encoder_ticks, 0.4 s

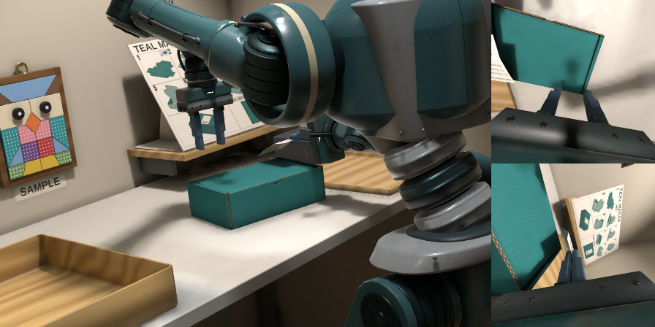R joints 8 16 -41 120 -35 -51 136, 501 -63 915, 98 15 -16, 16 5 99, 0. L joints 113 20 -125 78 118 -70 53, 538 126 944, 0 0 -100, -11 99 0, 42. Torso joints 365. Base. Camera -955 792 1273, 87 -43 -23, -47 -88 -12
2136,2225,1587,3412,1652,1468,3599,0,3330,2279,629,2940,3385,1247,2653,42,365,0,0,2048

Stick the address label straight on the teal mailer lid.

2136,2093,1458,3343,1463,1370,3667,0,3330,2279,629,2939,3385,1247,2653,42,365,0,0,2048
